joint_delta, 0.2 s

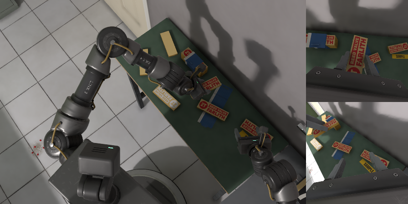R joints 66 50 -54 121 -67 -19 -76, 560 -190 139, 52 52 -68, 70 -72 -2, 72. L joints 115 12 -124 106 -44 -17 -21, 613 57 127, 54 -22 -81, -38 -93 0, 44. Torso joints 614. Base. Camera 123 -219 1400, 22 29 -93, 65 -76 -9

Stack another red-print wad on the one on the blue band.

R501500500500500500500500 L495523496498566525379494 B500500500
